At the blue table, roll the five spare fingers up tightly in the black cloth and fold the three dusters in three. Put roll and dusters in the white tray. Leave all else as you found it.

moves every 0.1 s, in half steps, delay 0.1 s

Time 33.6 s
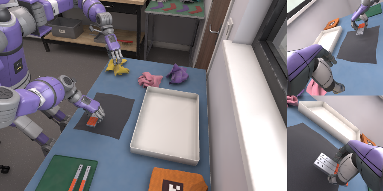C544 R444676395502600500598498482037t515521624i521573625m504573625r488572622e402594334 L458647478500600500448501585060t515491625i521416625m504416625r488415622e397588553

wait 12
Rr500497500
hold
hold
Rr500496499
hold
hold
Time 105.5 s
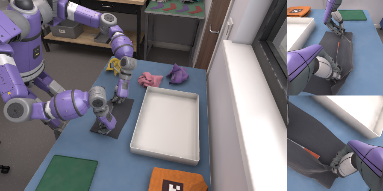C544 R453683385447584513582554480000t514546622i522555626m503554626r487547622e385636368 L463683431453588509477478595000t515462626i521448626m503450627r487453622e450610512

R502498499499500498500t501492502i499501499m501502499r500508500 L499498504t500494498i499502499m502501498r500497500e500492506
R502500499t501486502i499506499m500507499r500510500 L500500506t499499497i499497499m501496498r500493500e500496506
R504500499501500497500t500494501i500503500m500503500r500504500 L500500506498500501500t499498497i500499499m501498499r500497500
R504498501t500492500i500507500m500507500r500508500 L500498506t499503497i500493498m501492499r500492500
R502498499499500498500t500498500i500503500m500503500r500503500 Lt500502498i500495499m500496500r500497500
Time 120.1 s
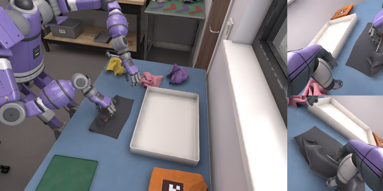C544 R453686413495600501597505478054t515511625i521580626m504580625r487579622e370649375 L484668453500600500434499575039t514480624i521426625m504426625r487425622e450583535

R502496499504500511500
R503496501502500512500
R504496501502500512500t500506499
R504496499502500512500
R502496499504500511500i500497500
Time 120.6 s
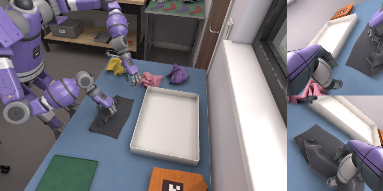C544 R453685413484599504596516478053t515513625i521580626m504580625r487579622e375648376 L484668453500600500434499575039t514480624i521426625m504426625r487425622e450583535

R502498499504500511500m500498500
R504496499502500512500
R502496499502500512500t500504500
Rt500504500i500496499m500498499
Rt500503500i500496499m500497499
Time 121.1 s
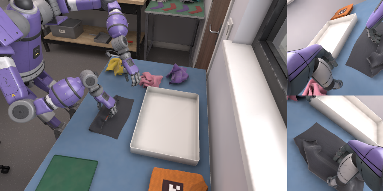C544 R454684412474596506594527479047t515516624i521579626m504579625r487578622e379646377 L484668453500600500434499575039t514480624i521426625m504426625r487425622e450583535

R500500500t500503500
Rm500498500
Rt500502500i500498500
Rt500502500i500498500m500498500
Rt500503500i500497500
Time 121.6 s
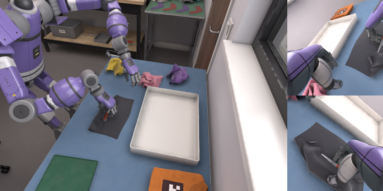C544 R454683412473596507594528479041t515519624i521576625m504576625r487578622e380646377 L484668453500600500434499575039t514480624i521426625m504426625r487425622e450583535

hold
Rm500498500
Rt500502499i500497500
Rt500499500i500499500m500500501r500497500
Rm500499500r500496500
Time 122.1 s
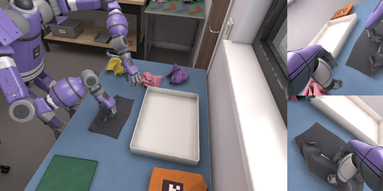C544 R454684412473596507594528479037t515521624i521574625m504574625r487578622e380646377 L484668453500600500434499575039t514480624i521426625m504426625r487425622e450583535

Rm500499500
hold
hold
R500498500t500498500i499501500m500502500r500502500
R502496499t500497500i499503500m500503500r500503500
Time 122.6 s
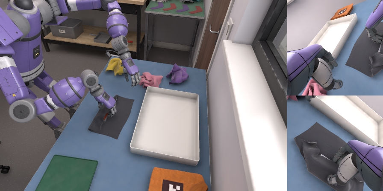C544 R454684412473596507594528479038t515520624i521574625m504573625r488574622e380646377 L484668453500600500434499575039t514480624i521426625m504426625r487425622e450583535

R502494499t500491500i500509500m500509500r500508500
R502494499t500491500i500509500m500508500r500508500
Rt500494500
Ri500502500
hold
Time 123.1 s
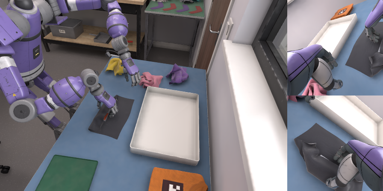C544 R454682412473596507594528479057t515511624i521583625m504583625r487583622e380646377 L484668453500600500434500575039t514480624i521426625m504426625r487425622e450583535

hold
R500494500499498498500t500498500i500501500m500502500r500502500
R500486500498494494500i500502500m500503500
R500476500498488488500t500495500i500505500m500505500r500505500
R498468501497484486500t500498500i500502500m500502500r500502500
R500472500498478488500t500495500i500504500m500504500r500505500
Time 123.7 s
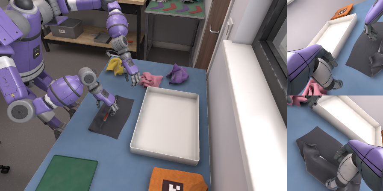C544 R454679412479598504596522485065t515507624i521587625m504587625r487587622e379645376 L484668453500600500434500575039t514480624i521426625m504426625r487425622e450583535

R502482499499474490500t500498500i500502500m500502500r500502500
R502490499499474492500t500496500i500504500m500504500r500503500
R500494500500474494500i500502500m500502500r500502500
R500494500501472496500t500497500i500502500m500502500r500503500
R502494499501470496500t500498500i500502500m500502500
